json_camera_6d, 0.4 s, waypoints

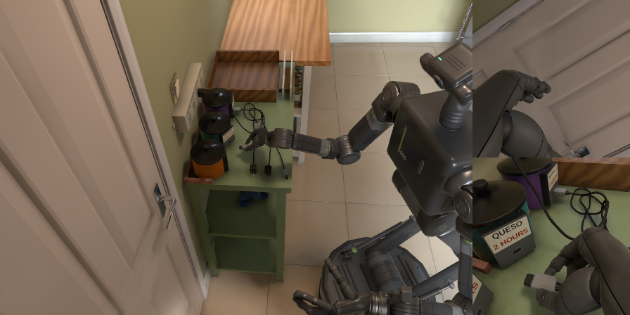R 46 -49 1605, -60 53 60, 5 -73 68, 8, tips 15 30 125, 15 62 126, 7 45 62, -10 43 56, -22 42 50. L 192 298 953, -70 -59 40, 71 -54 45, 96, tips 15 12 123, 21 -106 124, 4 -106 125, -13 -107 122, -28 -104 102. Base. Camera 2056, -7 -68 -73
{"right": {"position": [0.046, -0.049, 1.605], "rotation": [-0.802, -0.436, -0.409, 0.047, -0.728, 0.684], "gripper": 0.008, "thumb": [0.015, 0.030, 0.125], "index": [0.015, 0.062, 0.126], "middle": [0.007, 0.045, 0.062], "ring": [-0.010, 0.043, 0.056], "little": [-0.022, 0.042, 0.050]}, "left": {"position": [0.192, 0.298, 0.953], "rotation": [0.054, -0.599, -0.799, 0.711, -0.539, 0.453], "gripper": 0.096, "thumb": [0.015, 0.012, 0.123], "index": [0.021, -0.106, 0.124], "middle": [0.004, -0.106, 0.125], "ring": [-0.013, -0.107, 0.122], "little": [-0.028, -0.104, 0.102]}, "base": [0.000, 0.000, 0.000]}

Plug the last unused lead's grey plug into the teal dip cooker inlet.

{"right": {"position": [0.018, -0.054, 1.626], "rotation": [-0.709, -0.682, -0.178, 0.493, -0.660, 0.567], "gripper": 0.000, "thumb": [0.017, 0.045, 0.121], "index": [0.017, 0.048, 0.122], "middle": [0.007, 0.045, 0.062], "ring": [-0.010, 0.043, 0.056], "little": [-0.022, 0.042, 0.050]}, "left": {"position": [0.192, 0.298, 0.954], "rotation": [0.055, -0.600, -0.798, 0.711, -0.538, 0.453], "gripper": 0.096, "thumb": [0.015, 0.012, 0.123], "index": [0.021, -0.106, 0.124], "middle": [0.004, -0.106, 0.125], "ring": [-0.013, -0.107, 0.122], "little": [-0.028, -0.104, 0.102]}, "base": [0.000, 0.000, 0.000]}
